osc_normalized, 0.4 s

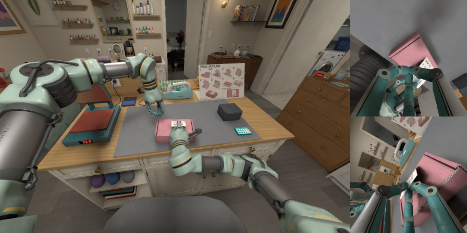R 547 -27 985, 97 0 -25, -25 0 -97, 0, tips 0 -9 146, 5 3 146, -6 4 146. L 591 74 1039, 2 -15 -99, 99 -10 4, 0, tips 0 8 144, 6 -3 143, -6 -3 144. Base. Head -1 39. Camera 112 -1 1409, 77 -1 -63, -2 -100 0

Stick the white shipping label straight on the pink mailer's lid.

[0.008, -0.007, -0.119, -0.008, 0.372, 0.001, 1.00, 0.000, 0.000, 0.000, 0.000, 0.000, 0.000, 0.000, 0.000, 0.000, 0.065, -0.063, -0.211, 0.036, 0.031, 0.089, 1.00, 0.000, 0.007, 0.025, 0.026, -0.013, 0.038, -0.035, -0.018, 0.037, 0.000, 0.000, 0.000, 0.000, 0.000]
